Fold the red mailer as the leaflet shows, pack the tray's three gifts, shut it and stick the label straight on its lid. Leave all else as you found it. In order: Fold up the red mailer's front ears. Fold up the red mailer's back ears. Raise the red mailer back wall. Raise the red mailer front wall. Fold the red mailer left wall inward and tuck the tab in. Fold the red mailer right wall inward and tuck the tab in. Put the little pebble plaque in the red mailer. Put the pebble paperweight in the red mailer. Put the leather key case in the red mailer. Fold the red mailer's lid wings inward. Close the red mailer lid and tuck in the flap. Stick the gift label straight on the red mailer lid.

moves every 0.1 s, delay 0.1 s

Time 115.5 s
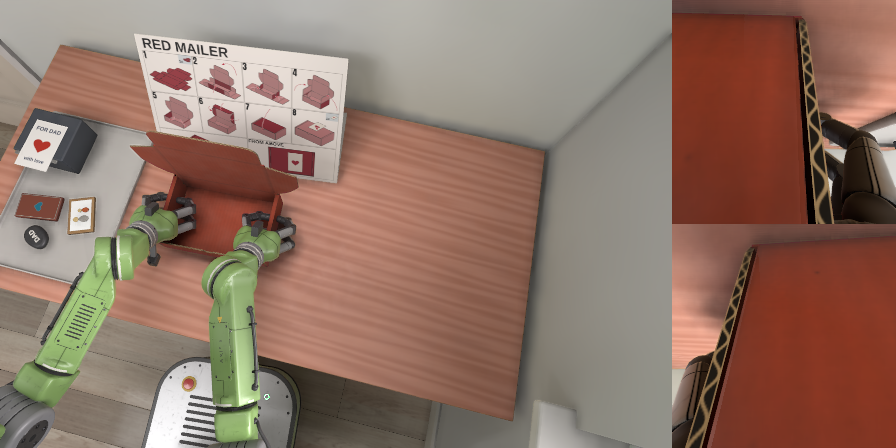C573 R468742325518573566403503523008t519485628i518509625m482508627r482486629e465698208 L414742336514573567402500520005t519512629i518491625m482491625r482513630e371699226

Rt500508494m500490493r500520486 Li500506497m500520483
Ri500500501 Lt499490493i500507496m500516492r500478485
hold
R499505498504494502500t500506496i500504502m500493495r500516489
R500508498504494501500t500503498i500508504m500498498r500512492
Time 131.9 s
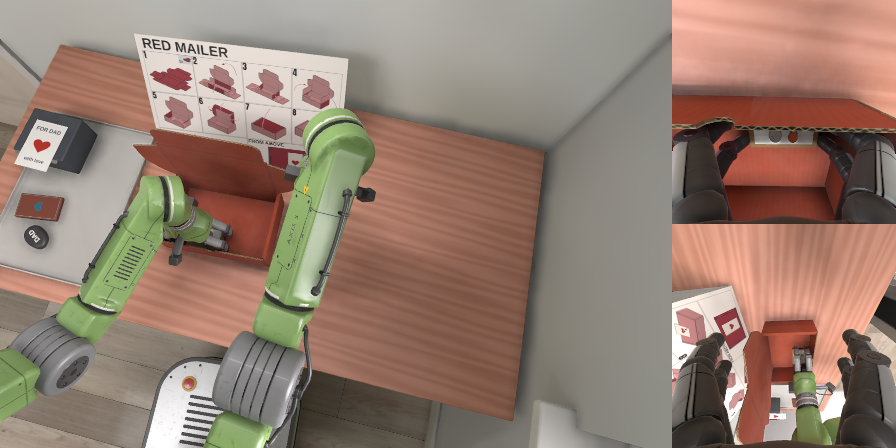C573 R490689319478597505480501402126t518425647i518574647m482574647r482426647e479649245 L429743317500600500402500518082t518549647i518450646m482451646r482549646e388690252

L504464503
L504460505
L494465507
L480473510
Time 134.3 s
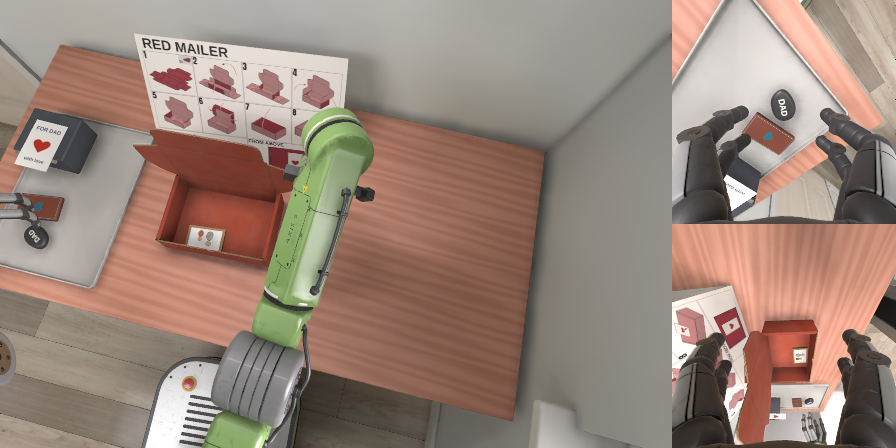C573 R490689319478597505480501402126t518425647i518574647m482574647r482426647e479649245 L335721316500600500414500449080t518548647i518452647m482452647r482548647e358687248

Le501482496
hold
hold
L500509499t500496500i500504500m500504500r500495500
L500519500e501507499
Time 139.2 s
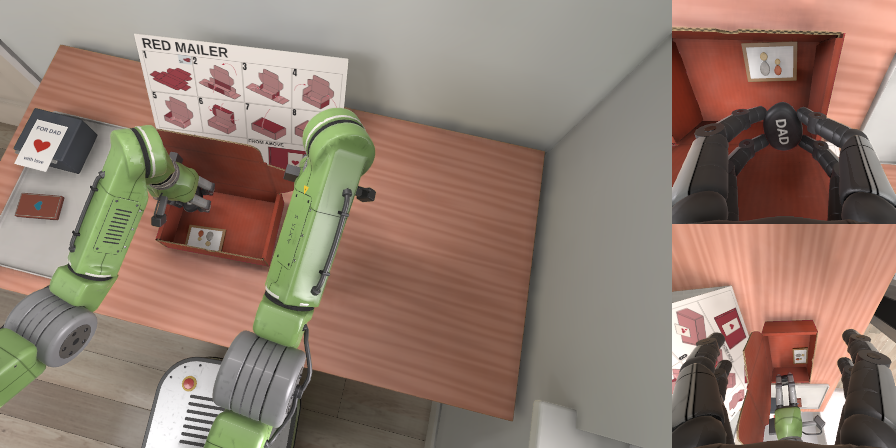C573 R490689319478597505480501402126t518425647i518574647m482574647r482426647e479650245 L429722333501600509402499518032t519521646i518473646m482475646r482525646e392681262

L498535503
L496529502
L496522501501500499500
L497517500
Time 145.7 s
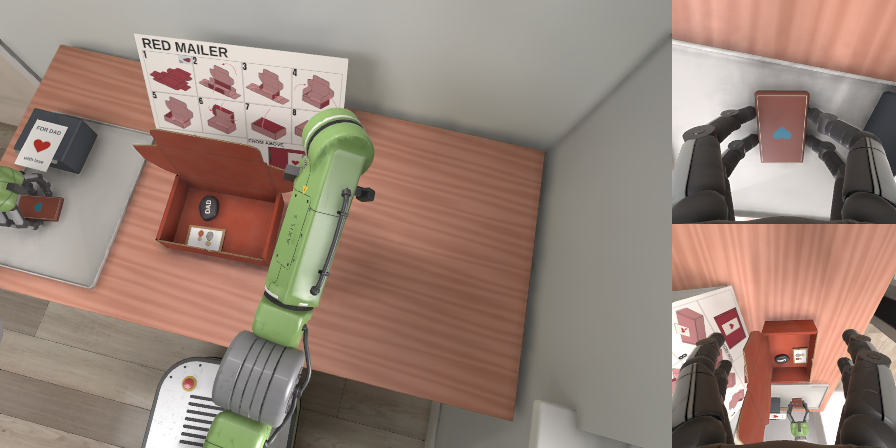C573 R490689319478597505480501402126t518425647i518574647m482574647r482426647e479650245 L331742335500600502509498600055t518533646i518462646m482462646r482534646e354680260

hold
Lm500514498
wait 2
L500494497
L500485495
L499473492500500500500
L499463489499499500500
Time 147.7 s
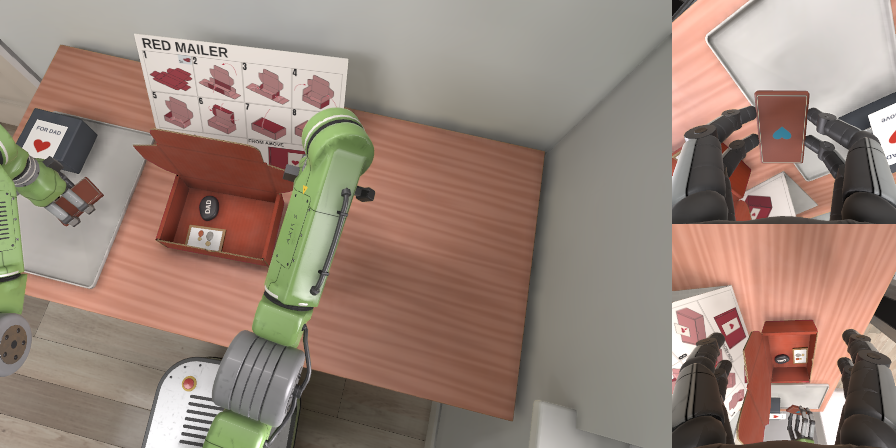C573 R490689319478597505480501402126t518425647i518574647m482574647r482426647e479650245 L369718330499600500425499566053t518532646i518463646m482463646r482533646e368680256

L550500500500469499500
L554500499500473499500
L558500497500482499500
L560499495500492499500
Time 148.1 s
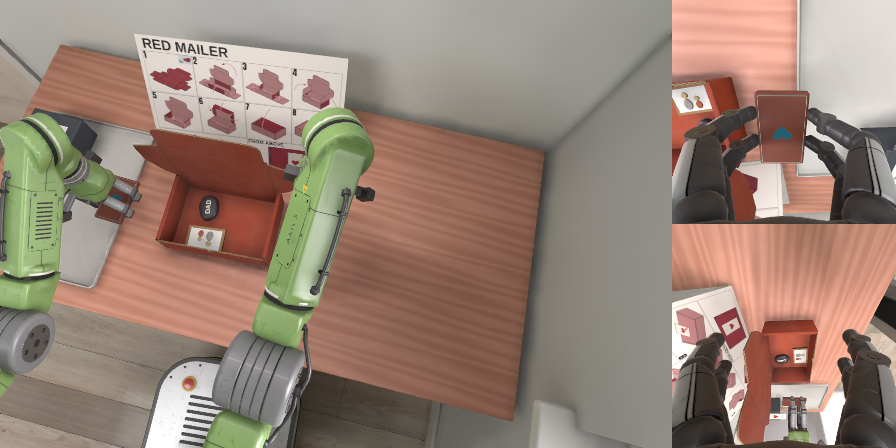C573 R490689319478597505480501402126t518425647i518574647m482574647r482426647e479650245 L391719330499600500403499526053t518532646i518463646m482463646r482533646e376682259

L560499494500497499500
L561500494
L560500495
L560499495
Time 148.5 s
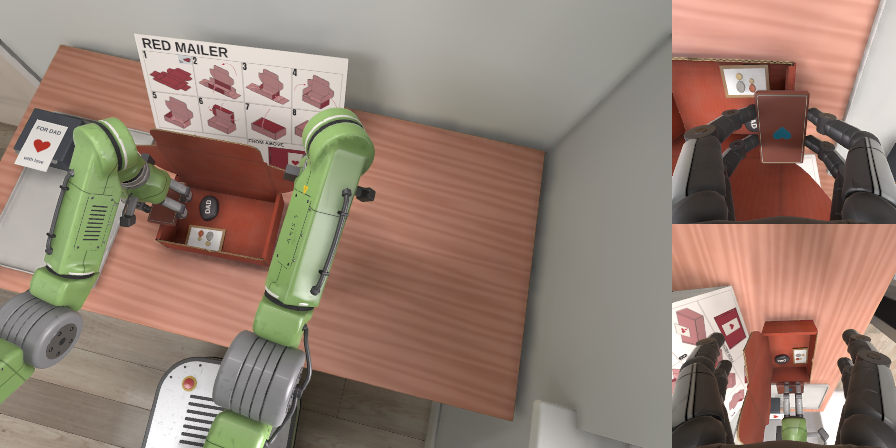C573 R490689319478597505480501402126t518425647i518574647m482574647r482426647e479650245 L418719329499600499402499517053t518532646i518463646m482463646r482533646e387681262

L559499495
L556502495
L542515496
L525528498
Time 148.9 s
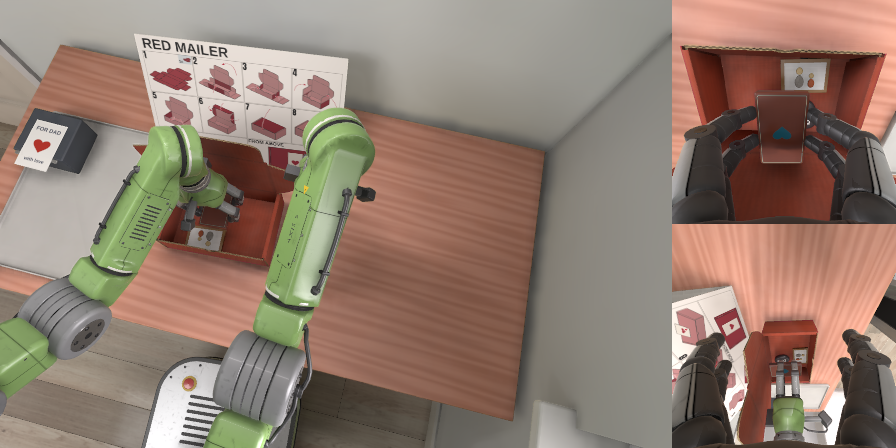C573 R490689319478597505480501402126t518425647i518574647m482574647r482426647e479650245 L444720327499600499402499518053t518532646i518463646m482463646r482533646e401675266

L511535499
L503535500i499514498m499514497r499488498
L499529500
L498522500
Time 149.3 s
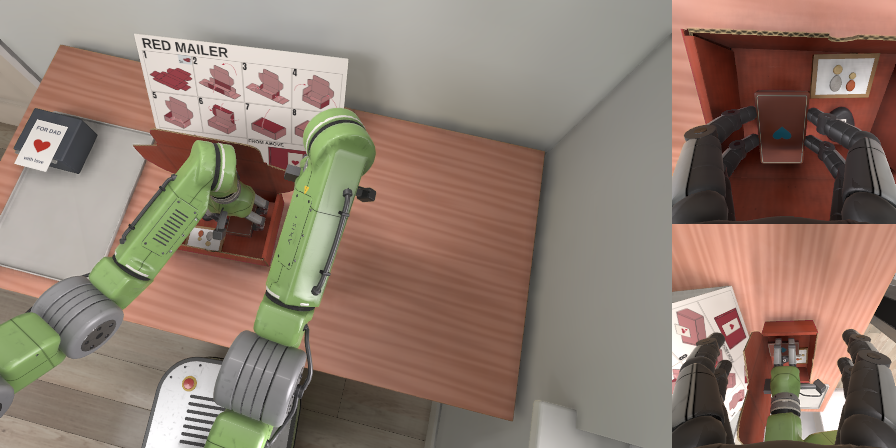C573 R490689319478597505480501402126t518425647i518574647m482574647r482426647e479650245 L452734326499600499402499518053t518532646i518463646m482464646r482533646e404675266

L498517501
L498514500
L498508499
hold
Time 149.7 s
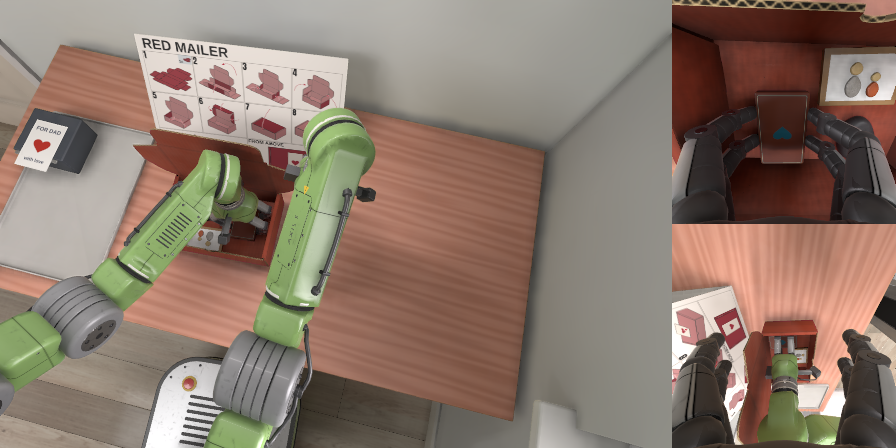C573 R490689319478597505480501402126t518425647i518574647m482574647r482426647e479650245 L452742327500600499402500518053t518532646i518463646m482464646r482533646e404675266

hold
hold
R498499501t500506500i500494500m500494500r500506500 L498502499t501486496i499522495m499522495r499480495
R496499503t500512500i500489500m500489500r500511500 Lt501480495i499530492m499530492r499472492
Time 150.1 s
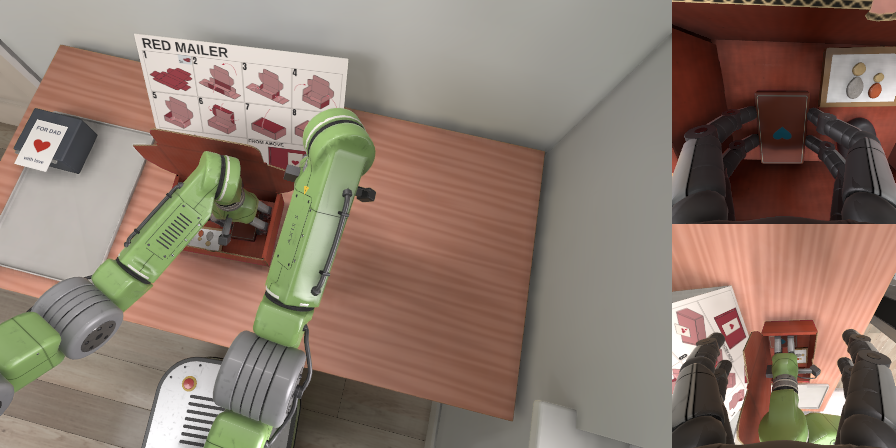C573 R490689319478597505480501402126t518426647i518574647m482574647r482426647e479650245 L452742327500600500402500518053t518532646i518463646m482464646r482533646e404675266

R495500505t500512500i500489500m500489500r500512500 Lt500480494i499530491m499530491r499471491
R495499505500499499500t500509500i500490500m500489500r500511500 L498499499i499530492m499530492r499471492
R495499506t500506500i500490500m500489500r500511500 L497487499t500481495i499529492m499529492r499472492
R494499506t500505500i500490500m500489500r500511500 L496472499i499529493m499529492r499473492
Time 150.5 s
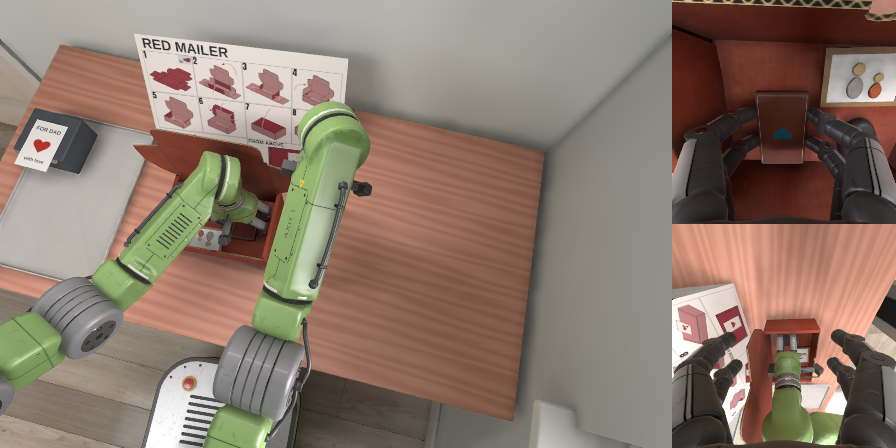C573 R489689321479598505481501402104t518440647i518560647m482559647r482441647e479650247 L452742327500600500402500518052t518532646i518464646m482465646r482532646e404675266

R494498506t500505500i500490500m500489500r500511500 L493461498
R494498507t500507500i500490500m500489500r500511500 L489456498500502500500i499528493m499528493r499473493
R493499508t500508500i500489500m500489500r500511500 L482458499500509500500
R492499509t500508500i500489500m500489500r500512500 L475461500500517499500
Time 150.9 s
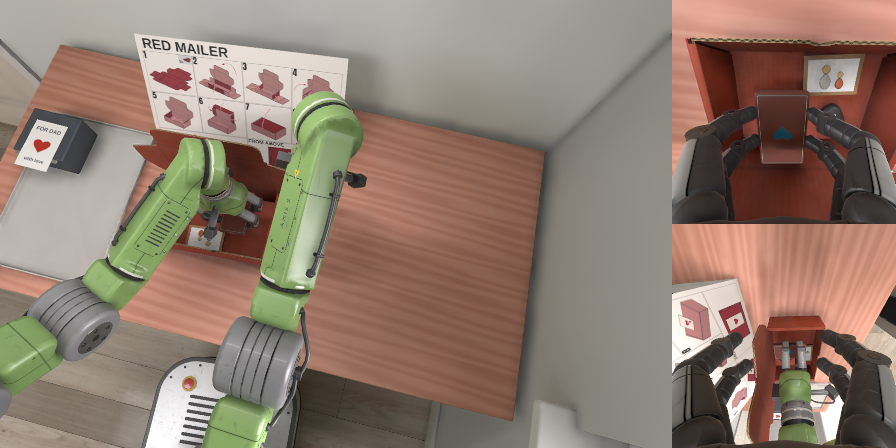C573 R486689325479598505481501402084t518447647i518547647m482546647r482454647e479649250 L449725326501600501402501521052t519532646i518464646m482465646r482533646e403676265

R492499510t500508500i500489500m500488500r500512500 L467465501500525497500
R492499510500499499500t500508500i500488500m500489500r500510500 L461467502500531496500
R492499509t500509500i500495500m500495500r500505500 L458468502501534497500
R492498509t500510500i500495500m500496500r500503500 L458468502501535497500t500482495i499527493m499527493r499474493
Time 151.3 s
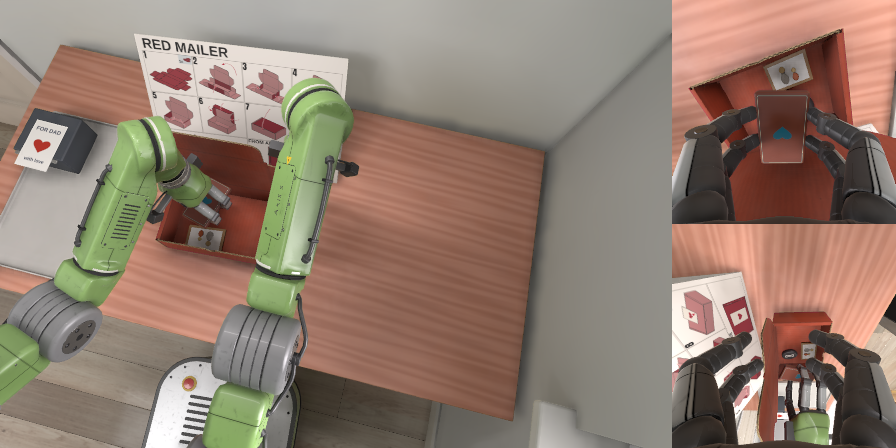C573 R483689329479598504482500402061t518458647i518534647m482533647r482467647e478649254 L434711327506600501417504556052t519532646i518464646m482465646r482533646e395676264

R493498509500500500500t500500499i500497499m500497499r500503499 L461470504501535496500
R494499508t500506499i500486497m500487497r500513497 L463472507501535496500
R495500507t500503500i500499500m500499500r500501500 L467474512502534496500
R495499506t500505500 L472477517504534495500
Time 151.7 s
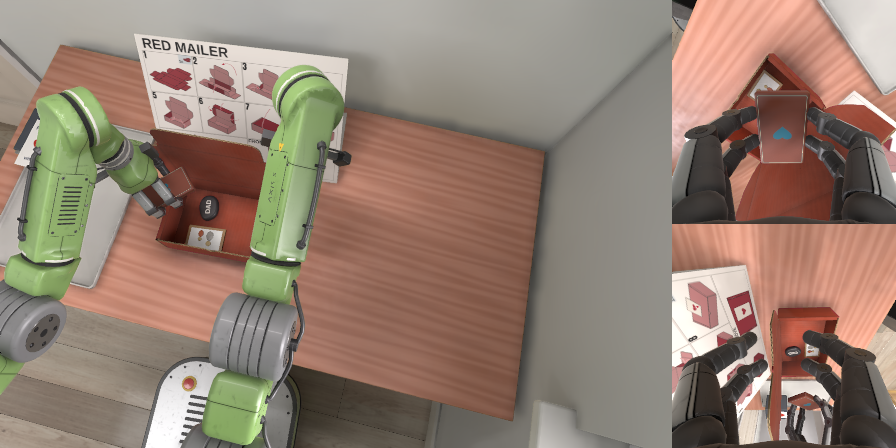C573 R481689333479598504482500402046t518464646i518526646m482525645r482475645e477648258 L418699330512599498457507590052t519532646i518464646m482465646r482533646e386668264

R495499506i500502501m500502501r500498501 L474479520504534495500
R496499505t500503500i500502500m500503500r500497500 L476480522504532495500
R497500504r500498500 L486484528504526496500
R497499503500500499500 L497490532503519497500
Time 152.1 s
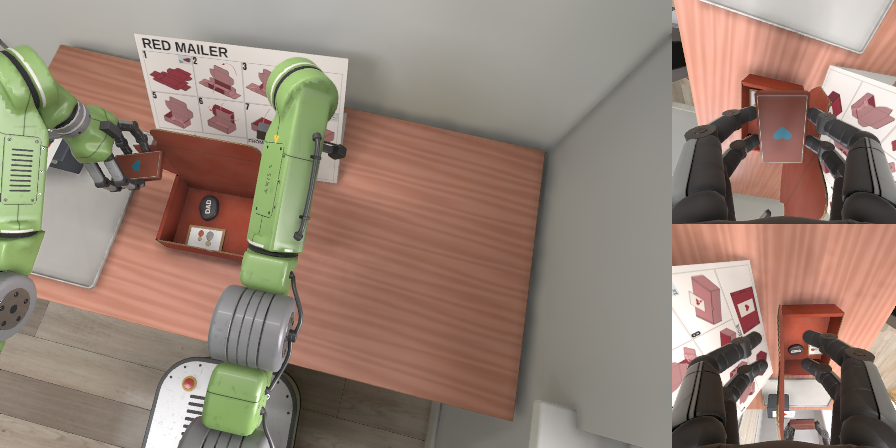C573 R479689336479598504482500402045t518469646i518529647m482529646r482471646e477647260 L408690339519598497504503600052t519532646i518464646m482465646r482533646e380658270

R497499503 L504495527502510498500
R498499502 L507498519
L506499509
R499499498 L503499501
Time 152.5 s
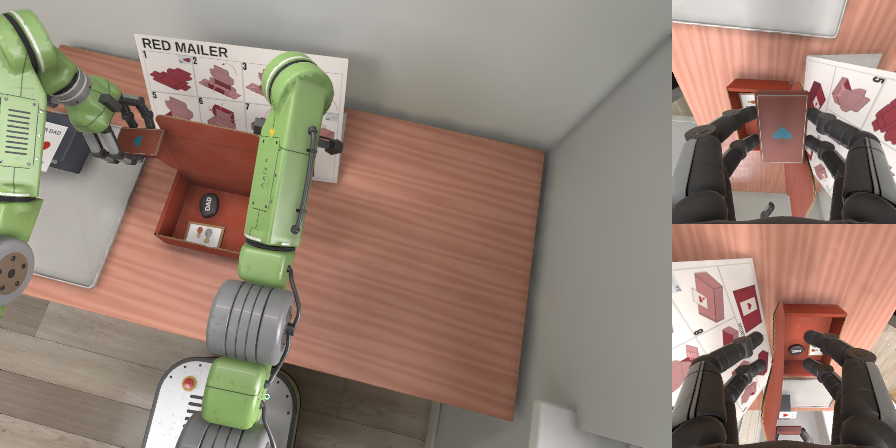C573 R478689338480598504482500402045t518470647i518530647m482530646r482470646e476647262 L410689350520598495518501598052t519532646i518464646m482465646r482533646e381652280

R499499498 L500499498501500500500
hold
hold
hold
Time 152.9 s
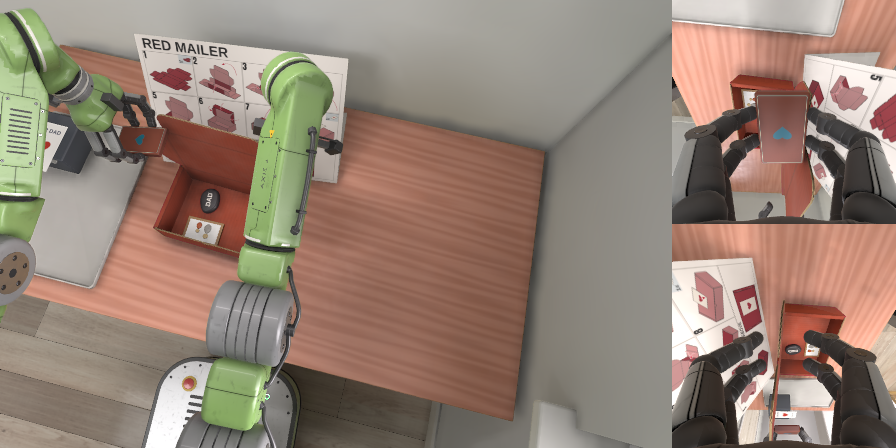C573 R478689338480598504482500402045t518470647i518530647m482530646r482470646e476647262 L410688350520598496518500598052t519532646i518464646m482465646r482533646e381652281

L499500499
hold
hold
hold
L498499489
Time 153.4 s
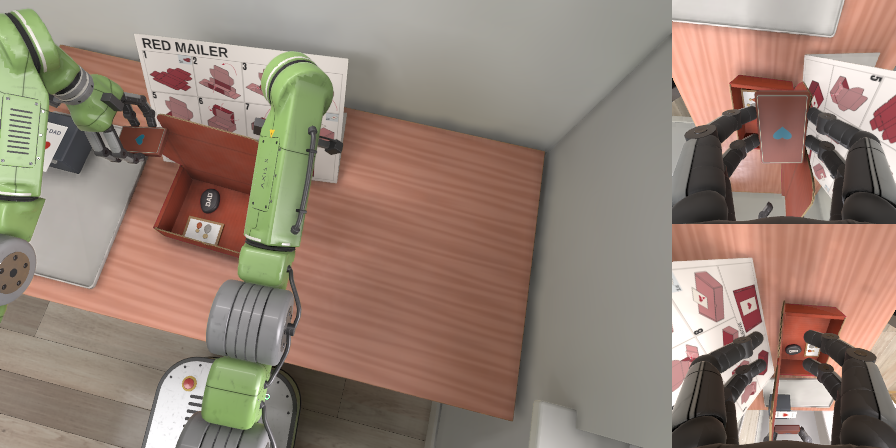C573 R478689338480598504482500402045t518470647i518530647m482530646r482470646e476647262 L410689350520598496518500598052t519532646i518464646m482465646r482533646e381652281

L498500480500498500500
L502504473499491502500
L508510471498483504500
L515515474496475505500
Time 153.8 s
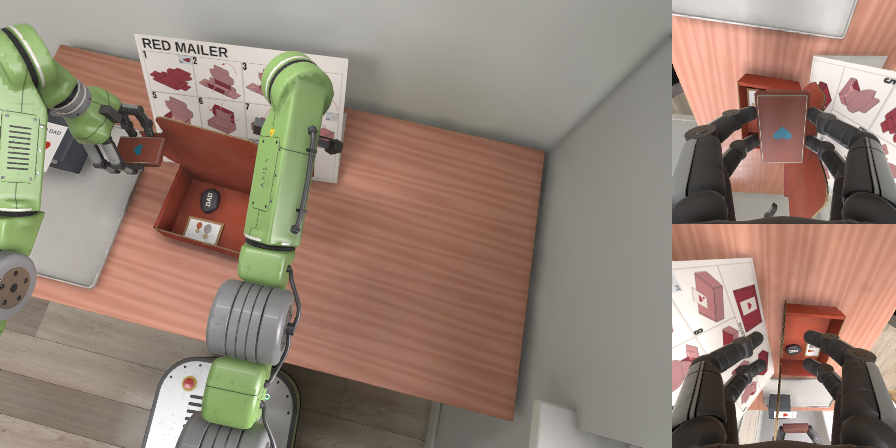C573 R478689338480598504482500402045t518470647i518530647m482530646r482470646e476647262 L410690344520598497512500599052t519532646i518464646m482465646r482533646e381656275

L520518480495470506500
L522520483496468507500
L524520485496467506500
L528522487497467505500
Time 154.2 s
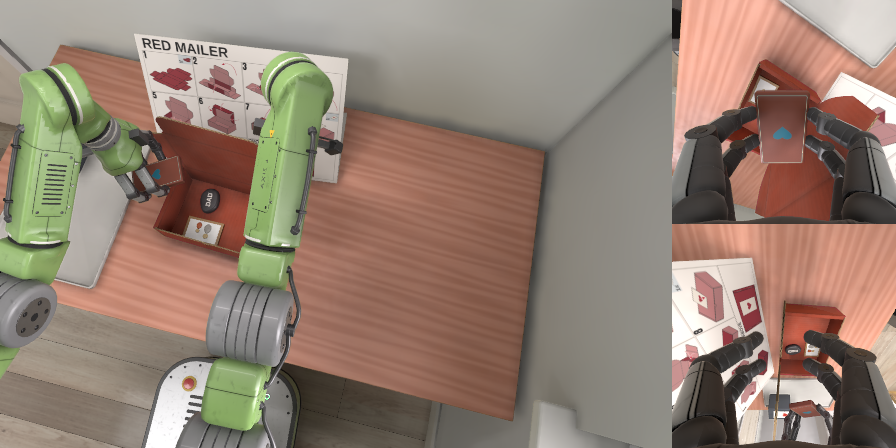C573 R478689338480598504482500402045t518470647i518530647m482530646r482470646e476647262 L418697334512599499470505595052t519532646i518464646m482465646r482533646e386664268

L533524489498467504500
L537525491499467504500
L540525493499467504500
L540526494500467503500
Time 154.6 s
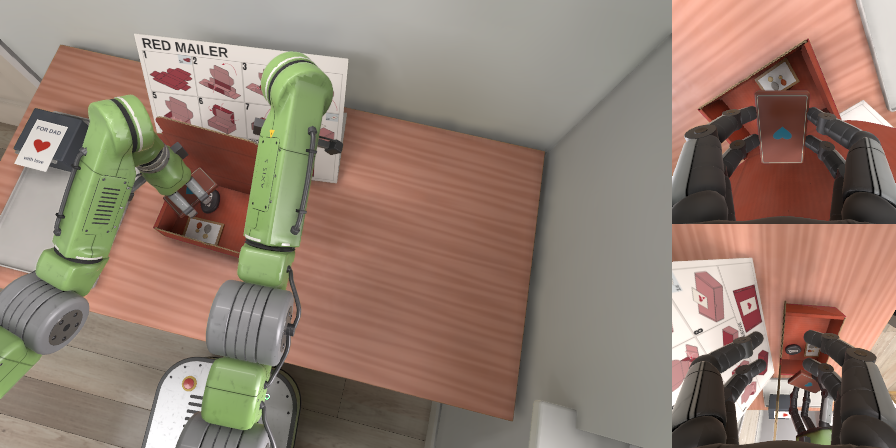C573 R478689338480598504482500402045t518470647i518530647m482530646r482470646e476647262 L432708330505600499428504569052t519532646i518464646m482465646r482533646e394672267

L537528494501469503500
L527533495500478502500
L517537497500487500500
L508539498
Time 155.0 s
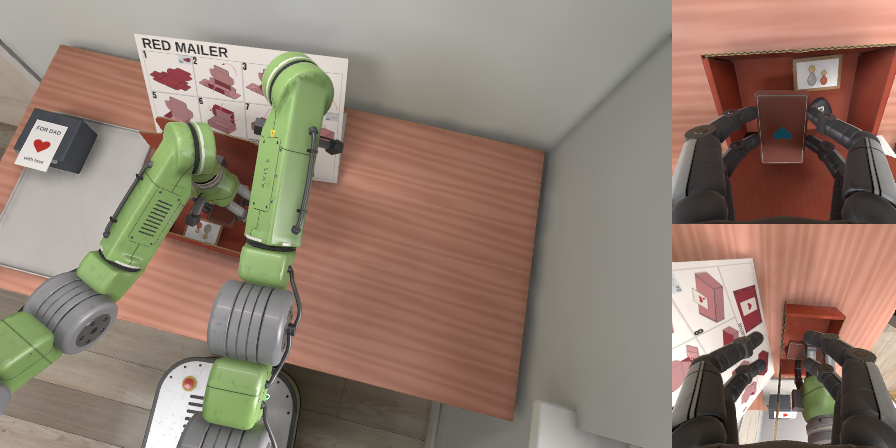C573 R478689338480598504482500402045t518470647i518530647m482530646r482470646e476647262 L447721328499600499405499533052t519532646i518464646m482465646r482533646e403674267

L503536499
L500529499501500499500
L499521500
L499517500
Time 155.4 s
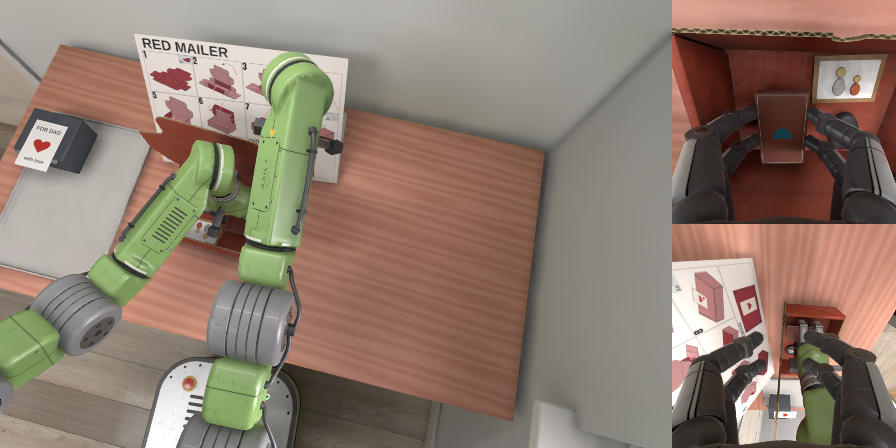C573 R478689338480598504482500402045t518470647i518530647m482530646r482470646e476647262 L450737328499600499404500528052t519532646i518464646m482465646r482533646e404675267

L498514499
L498508499
hold
hold
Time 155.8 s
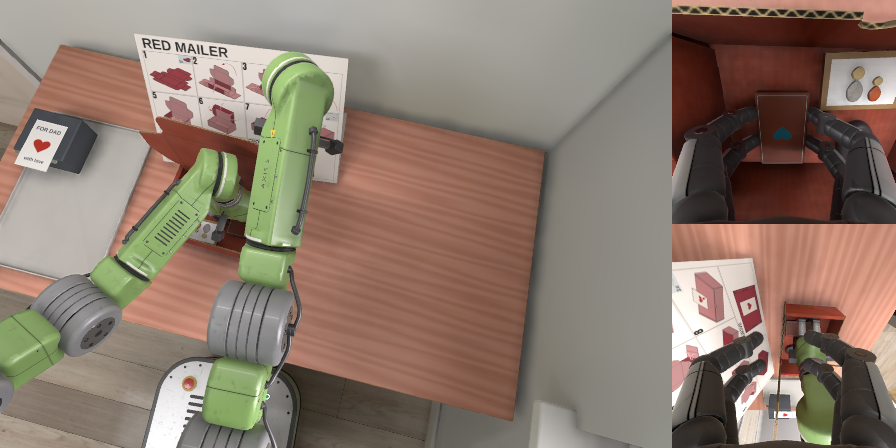C573 R478689338480598504482500402045t518470647i518530647m482530646r482470646e476647262 L450742328500600500404500528052t519532646i518464646m482464646r482533646e404675267

hold
Lt500487497i500521496m500521495r500480495
L499502499t500495499i500507499m500507499r500493499
Lt500501500i500499500m500499500r500501500
L498501499t500501500m500499500r500501500
Lt500502500i500498500m500498500r500502500
L498498499t500502500i500498500m500498500r500502500
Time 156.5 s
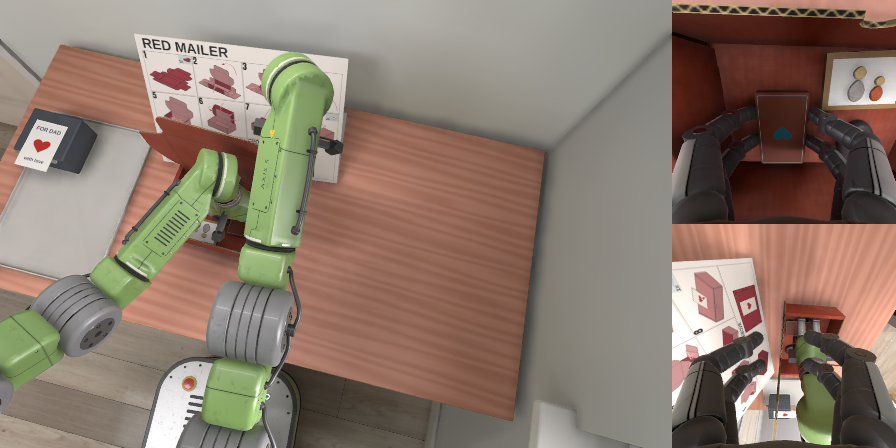C573 R478689338480598504482500402045t518470647i518530647m482530646r482470646e476647262 L450742328500600500404500528055t519533646i518462646m482463646r482534646e404675267

L498491498t500507500i500494500m500495500r500507500
L498482499t500509500i500493500m500493500r500509500
L496473499t500507500i500496500m500495500r500507500
L493465499i500500501m500499500
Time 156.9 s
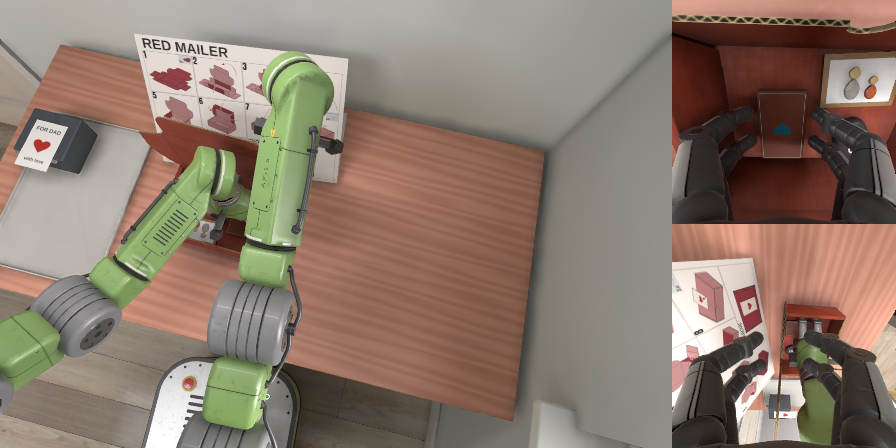C573 R478689338480598504482500402045t518470647i518530647m482530646r482470646e476647262 L450739328500600500404500528067t519540646i518457646m482458646r482540646e403675266

L489460499500502500500r500501500
L485459500500505500500
L477464501499514499500i500501500
L470469503499522498500
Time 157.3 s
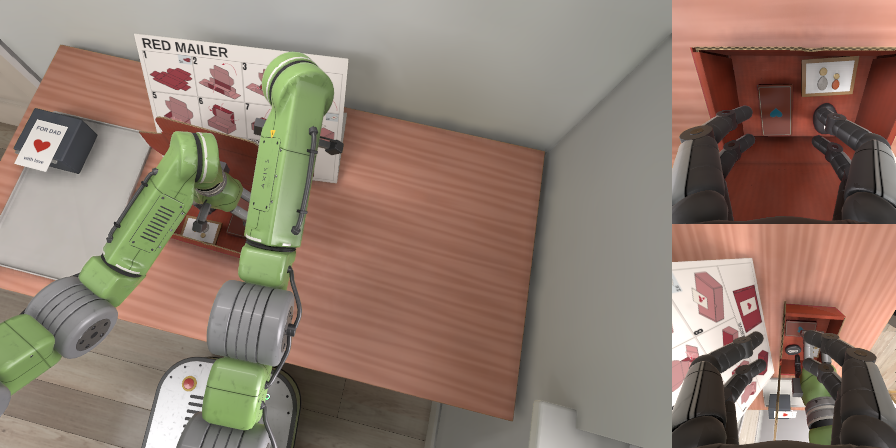C573 R478689338480598504482500402045t518470647i518530647m482530646r482470646e476647262 L446723328501600501405500531070t519543646i518457647m482457646r482543646e401675266

L472476503499522498500
L479483502499516499500
L488491500499509500500
hold
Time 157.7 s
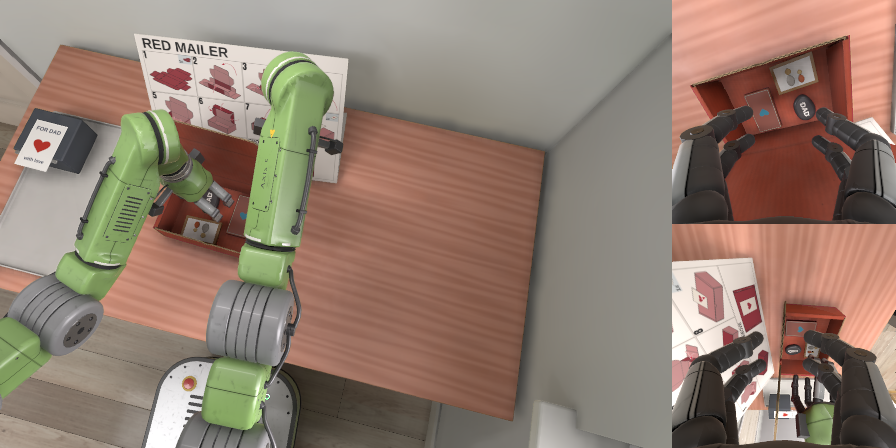C573 R478689338480598504482500402045t518470647i518530647m482530646r482470646e476647262 L436712330504600500418503557070t519543646i518457647m482457646r482543646e396675267

hold
hold
L491493501501507499500t500497501i500503500m500503501r500497501
R499499498500501500500 L482486503501516498500t500491501i500508500m500509501r500491501
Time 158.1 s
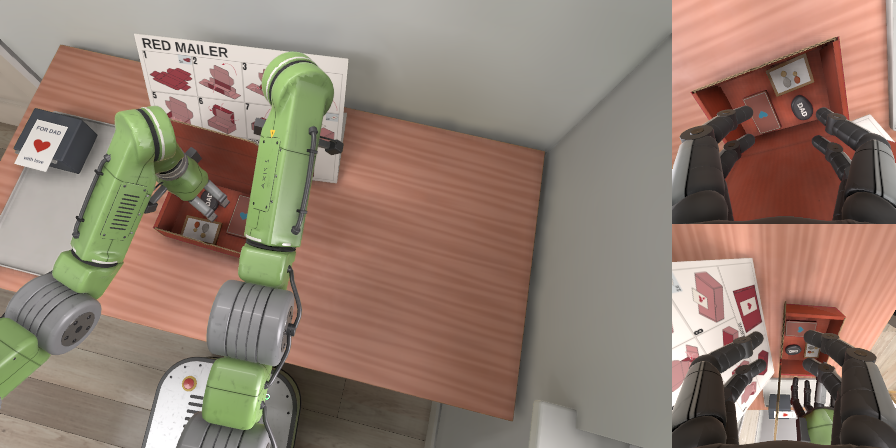C573 R478689338480598504482500402045t518470647i518530647m482530646r482470646e476647262 L435712330503600499419503559070t519543646i518457647m482457646r482543646e396674267

R499499498500502500500 L474480504501523497500t500488500i500512500m500512500r500488500
R499499499500502500500 L468476506501528496500t500493499i500510499m500511499r500490499
R499499499500502500500 L467474510501531496500t500498500i500501500m500501500r500499500
R499498499500503500500 L469475513501533495500t500499500i500501500m500501500r500499500
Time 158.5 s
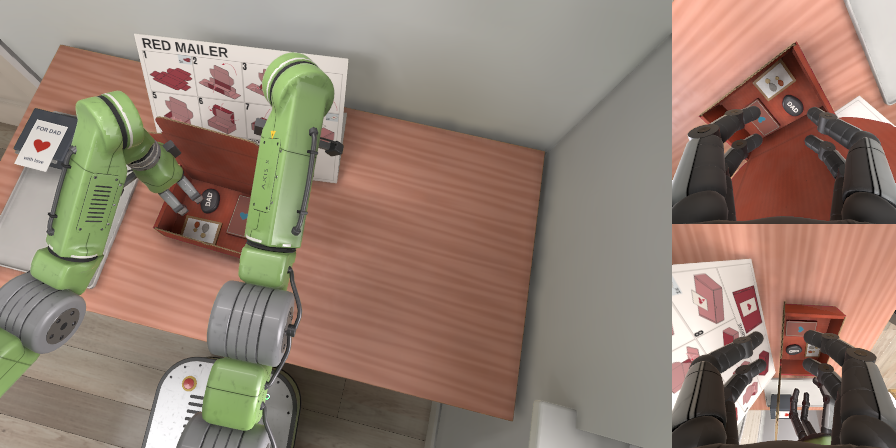C573 R478689338480598504480500402045t518470647i518530647m482530646r482470646e476647262 L425704332508600499442505581049t519532647i518467647m482468646r482533647e390671267

R500499499500503500500 L473478517502533495500t500490498i500514497m500513497r500486497
R500499499500502500500 L477480520503533495500t500498500i500502500m500502500r500498500
R500500498500502500500 L478480522504533494500t500495499i500507499m500507499r500493499
R500499498500502500500 L480481523504531494500t500504501i500495501m500495501r500506501
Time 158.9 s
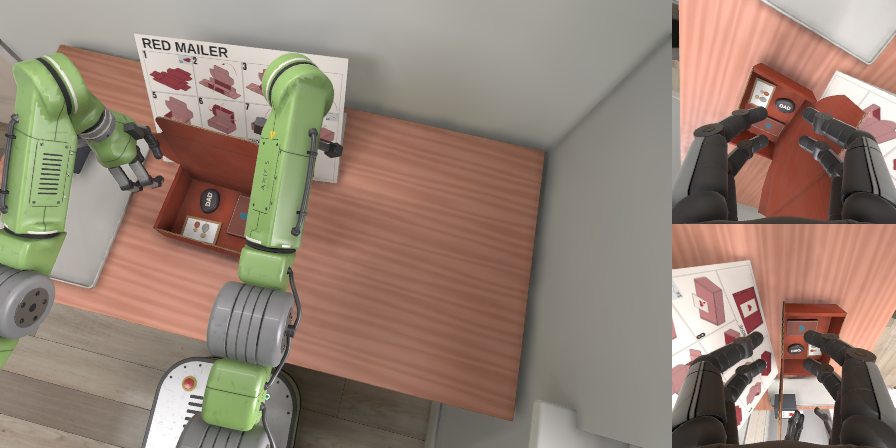C573 R478689338480598505476500403045t518470647i518530647m482530646r482470646e476648262 L413695339514599496488505599036t519527646i518475645m482475645r482525645e383660272

R500499498500502500500 L491485528503525496500i500496501m500496501r500504501
L503490532503517497500
R500500499500501500500 L509495527502508498500
R500500499500501500500 L510499518
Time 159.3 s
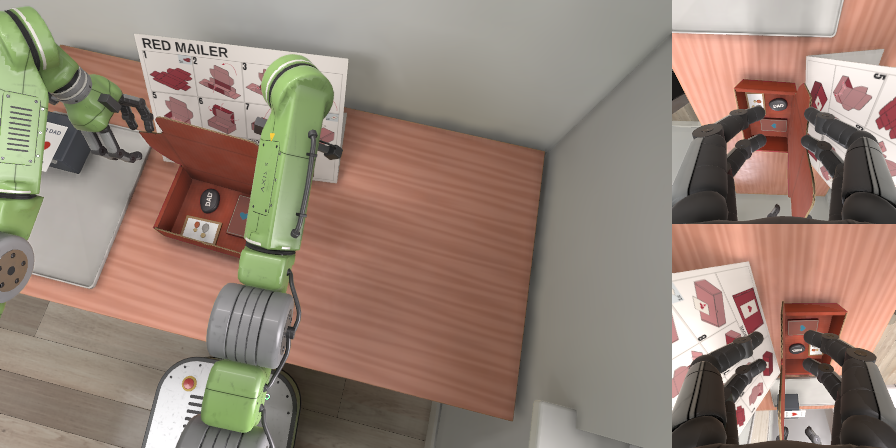C573 R478688338480598505474500404045t518470647i518530647m482530646r482470646e476648261 L409688352519598494526501597044t519530646i518470647m482470646r482530647e381650283

L507500508
R500498498
L500499498501500500500
hold
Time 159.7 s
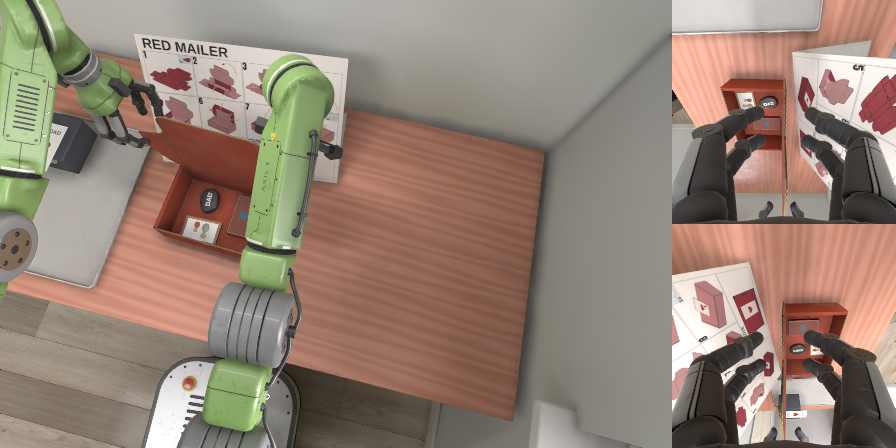C573 R478689338480598505473500404045t518470647i518530647m482530646r482470646e476648261 L412688357520598494528500596045t519530647i518470647m482470647r482530647e383648288

R499501499t500503500i500497500m500498500r500502500 L499500498t500497500i500503500m500503500r500497500
R500505499t500508500i500492500m500492500r500508500 L499505499t500492500i500509500m500508500r500491500
R500509499t500512500i500488500m500488500r500512500 L499509499t500488500i500512500m500512500r500488500
R500511499t500512500i500488500m500488500r500512500 L499511498t500488500i500512500m500512500r500488500
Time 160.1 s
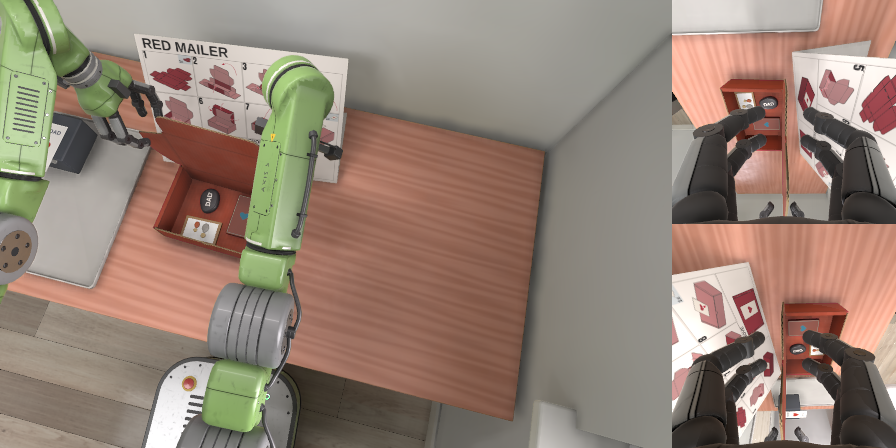C573 R478690338480598505473500404039t518473647i518528647m482528646r482472646e476649261 L412689357520598494528500596038t519527647i518473647m482472647r482527647e383649288

R499511499t500512500i500488500m500488500r500512500 L500511497t500488500i500513500m500512500r500487500
R499511499t500503499i500496499m500496499r500504499 L500512498500499500500t500497499i500506498m500505498r500494498
R499511499501500500500t500511496i500484494m500484494r500516494 L499512498t500489495i500517493m500517493r500483493
R500512499t500503500i500496500m500497500r500504500 L499511498t500497500i500503500m500504500r500497500
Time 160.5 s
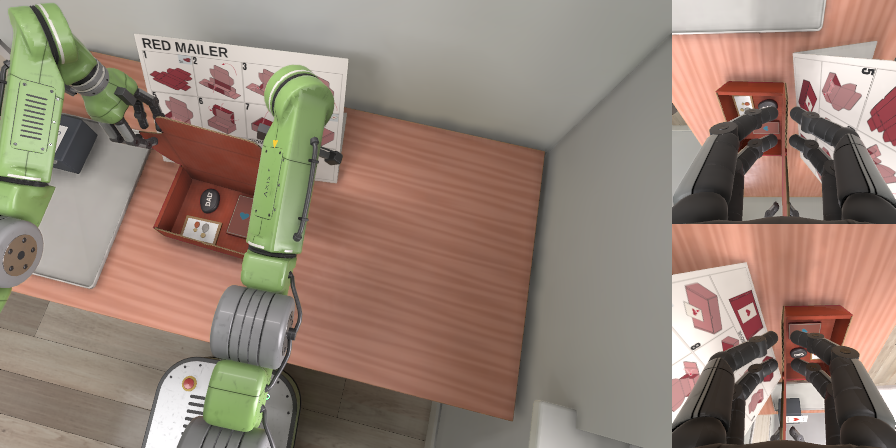C573 R478695338480598505473500404012t518487646i518515647m482515646r482485646e476652261 L412695357520598494528500596011t519514646i518487647m482486646r482513647e383652287

R500510499500501500500t500504499i500493498m500494498r500506498 L499510498501499500500t500494499i500508498m500508498r500492498
R499506497500507500500t500509495i500486493m500486493r500513493 L499507496501493500500t500489495i500517492m500516492r500482491
R498502495500514500500t500513492i500480488m500480489r500519489 L499502494500486500500t500484491i500523486m500522487r500476486
R497499493500521500500t500510495i500485492m500484492r500514493 L499500492500479500500t500489494i500516491m500516491r500482490
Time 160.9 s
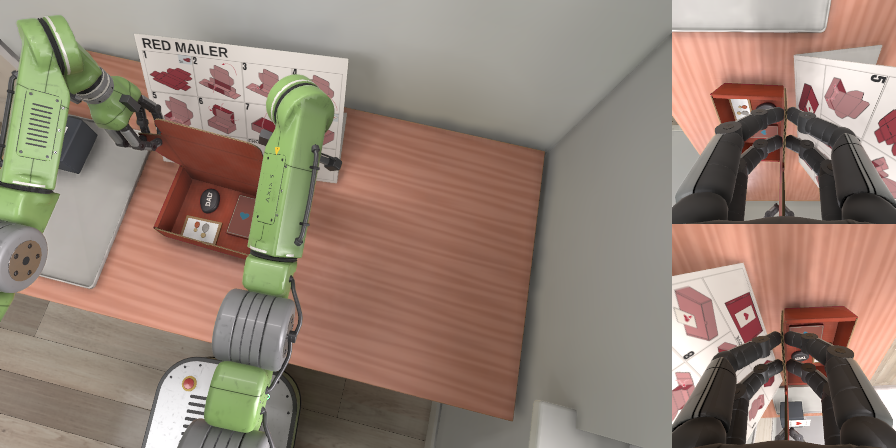C573 R478699338480598506469500405000t518492644i518507644m482508644r482493643e476655260 L412699357520598496523499597000t519508645i518494644m482493644r482507644e383656285

R496499492500525500500 L499500491500474500500t500491496i500513494m500513494r500486493
R495499492500529500500t500511495i500485492m500484492r500515493 L500499490500471500500t500492496i500511495m500512494r500488494
R493499492500532500500m500483492 L501500489500469500500i500510495
R492499493500533500500i500486493 L503500489500467499500t500492496i500509496m500512495r500489495
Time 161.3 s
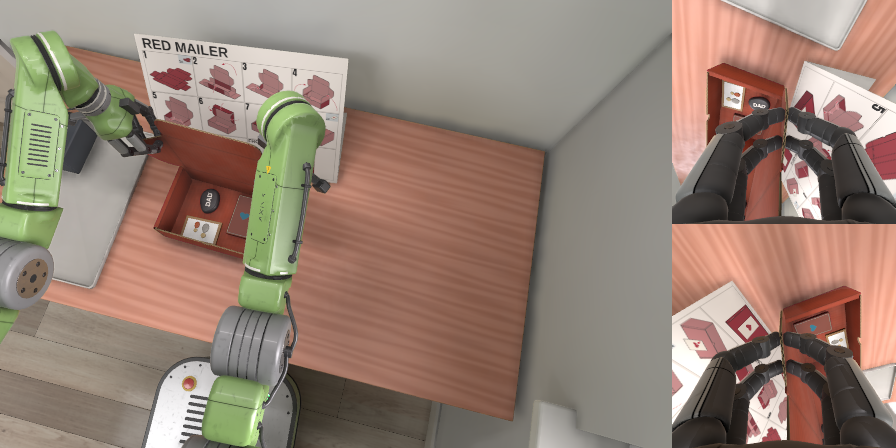C573 R477699335484598513437500423000t518492644i518505643m482508643r482494643e474661254 L411699354520598504487499599000t519509645i518495644m482493644r482506644e382663280

R491499494500534501500 L504500490499465499500m500511495r500490495
R490499495500535501500i500487493m500484492r500514493 L505500491499465500500
R489500496500535500500 L507500491500465500500i500508496
R489500497500535500500t500510495i500488494m500486493r500513493 L508500492500465500500
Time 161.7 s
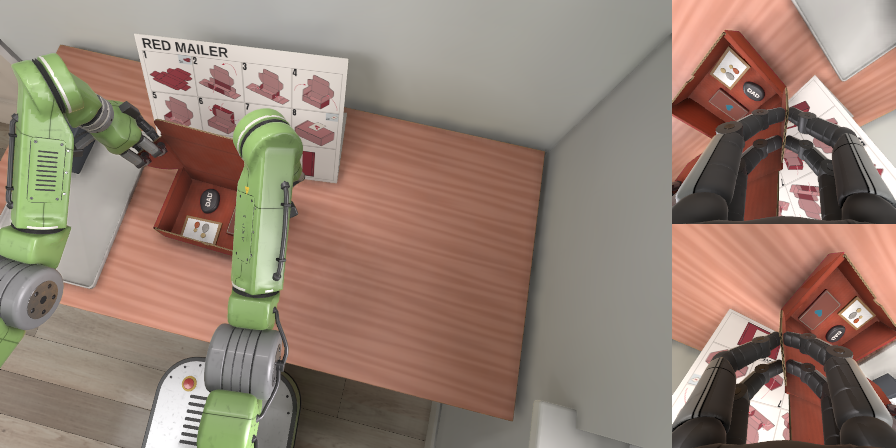C573 R474699333492598520407500463000t518492644i518505643m482507644r482494643e470667250 L413699350516598513440499580000t519509645i518495644m482492644r482507644e383669274

R489500498500535501500 L508500493500465499500
R489499500500534501500 L508500495500466499500i500509496
R489499502499532500500 L509500496500468500500
R491500503499528500500 L508500497500472500500
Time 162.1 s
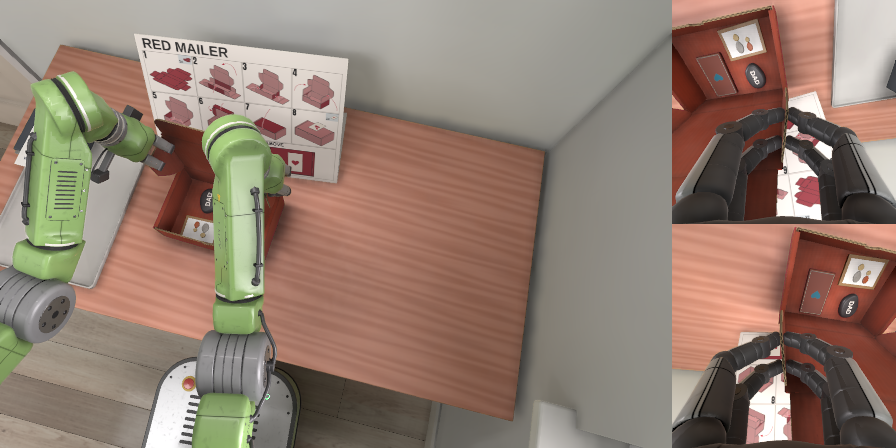C573 R470699332503598521401500514000t518492644i518506643m482507644r482494643e466670249 L416699347508598520408500540000t519509644i518495644m482492644r482507644e387672270

R493500502500523500500 L507500498500477499500
R495499501500514500500i500489495r500513494 L504500499500486500500
R497499500 L501500499500495500500
hold
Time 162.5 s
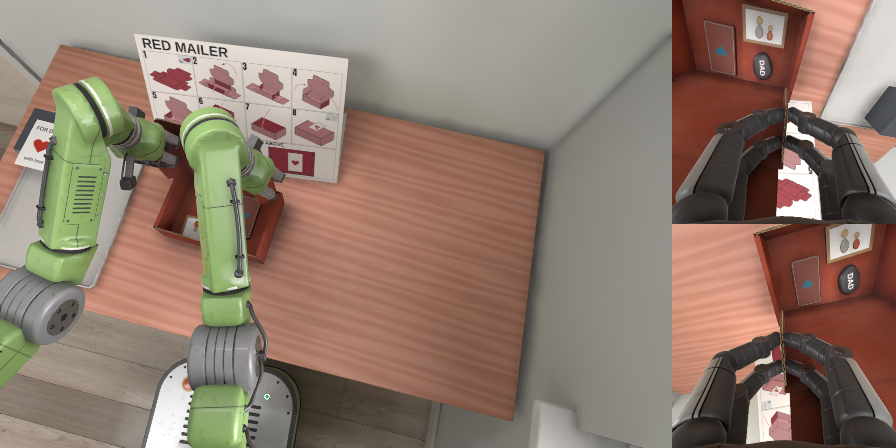C573 R468699333510598518411500546000t518492644i518506643m482507644r482493643e464670252 L419699347501598521400500507000t519509644i518495644m482493644r482507644e390672270

hold
R500498499500495500500t500507497i500491496m500490495r500510495 L498498500500506500500t500494497i500507497m500509496r500491496
R502496498500488500500t500502499i500497499m500497499r500503499 L496496500500512500500t500498499i500502499m500503499r500497499
R505493497500480500500t500499500i500501500m500501500r500499500 L494493500500519500500t500501500i500499500m500499500r500501500
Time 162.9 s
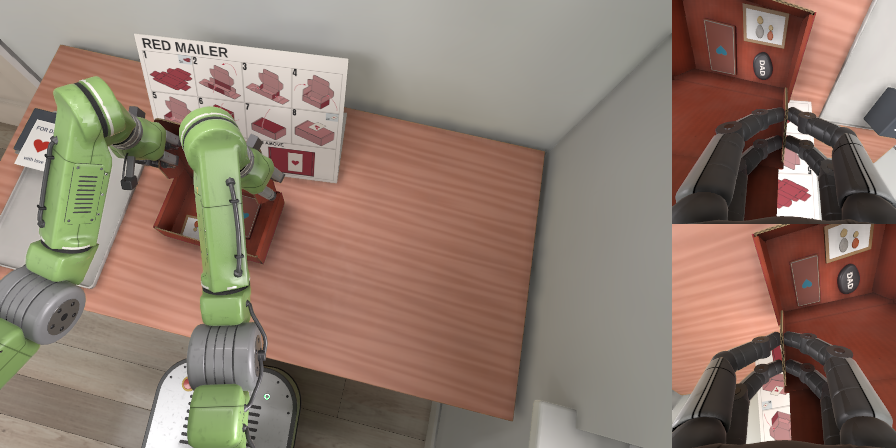C573 R468699333509598519410500544000t518492644i518506644m482507644r482493644e464670251 L418699347502598521400500510000t519509644i518494644m482493644r482507644e390672270

R507490497500474500500t500499500i500501500m500501500r500499500 L493490501500526500500t500501500i500499500m500499500
R508486497500470500500t500499500i500502500m500502500r500499500 L492486501500531500500t500502500i500498500m500498500r500501500
R509483497500467500500t500498500i500503500m500502500r500498500 L491483502500534500500t500502500i500498500m500497500r500502500
R512484494500466500500t500494500i500508500m500506500r500493500 L487484502500534500500t500506500i500492501m500494501r500507500
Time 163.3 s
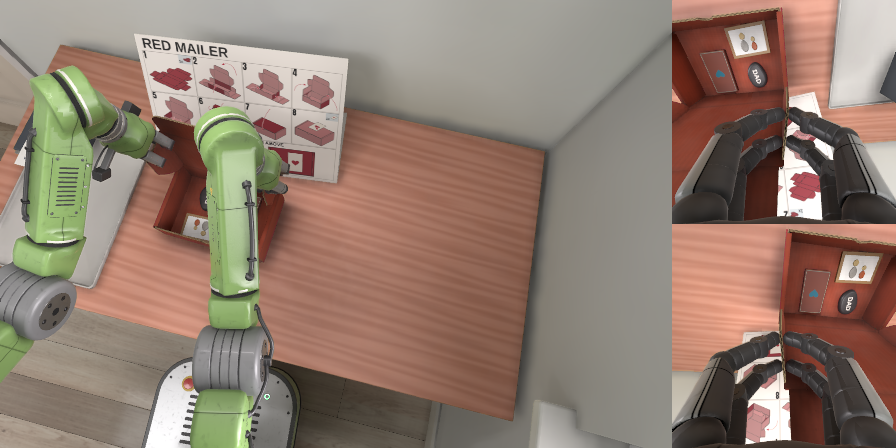C573 R470695333502598521400500509002t518489645i518507644m482509644r482491644e467668250 L416695348509598519410500545002t519511645i518493644m482491644r482509645e387670272

R515488492500465500500t500490501i500512501m500510501r500489501 L483487502500534500500t500509501i500488502m500489502r500512501
R522494493500465500500t500491501i500511502m500510502r500489502 L478493506500534500500t500508502i500488502m500490502
R528498497500466500500t500494501i500508502m500508502 L474498512500534500500t500506501i500491501m500492501r500507501
R532502500500466500500t500497501r500496501e519482506 L472502517500535500500i500495501r500504501e491491510
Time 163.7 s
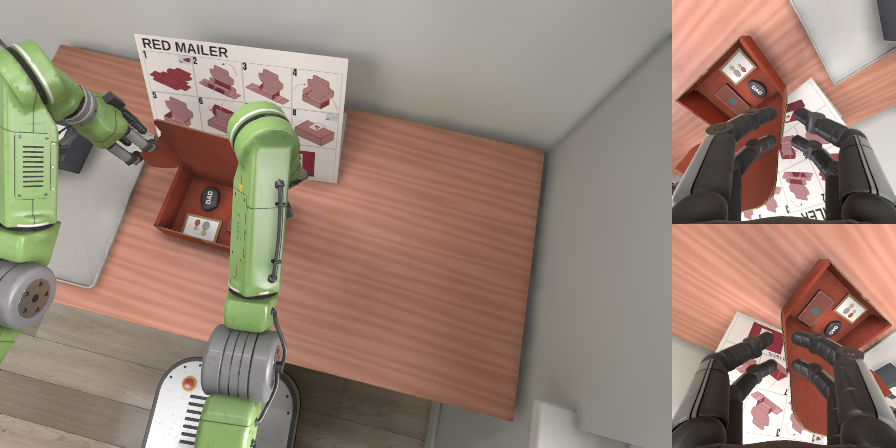C573 R477690330491598519409500458021t518480645i518518645m482518645r482482645e472662249 L409690349517598512444500583021t519520646i518483646m482482646r482519646e382664275

R532505501500466500500i500503501m500503501r500498501 L474505518500535500500
R524510502500466500500 L481510515500534500500
R513515503501467499500 L491515510501533500500i500499500
R500517505501470499500r500499500 L502518504501529500500
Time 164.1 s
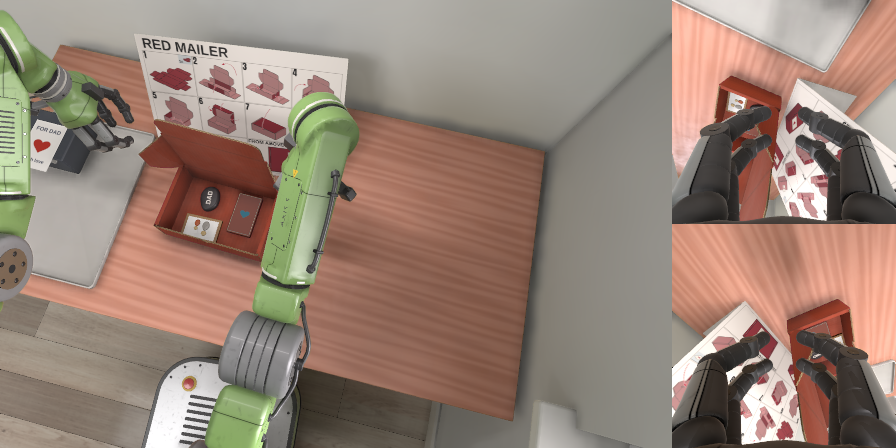C573 R489693331482598512441499419029t518477646i518522646m482522647r482478647e480655253 L399693357521598501493501600029t519523646i518478646m482478646r482522646e376657283

R489516506501476499500 L512516499501523500500m500499500
R480509506501487500500 L521509494501513500500
R473502506500496500500 L526502491501505500500
R472498507 L527497490
